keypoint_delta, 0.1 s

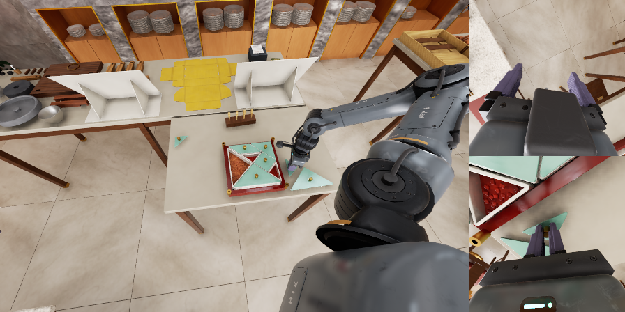R 270 738 398, 0 100 0, 21 0 98, 14. L -647 487 29, -44 87 24, 48 0 88, 94. Base. Head -61 58. Camera 772, 0 85 52, 100 0 0

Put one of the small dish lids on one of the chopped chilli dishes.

R497461501503500514498500486 L500500500 B500500500
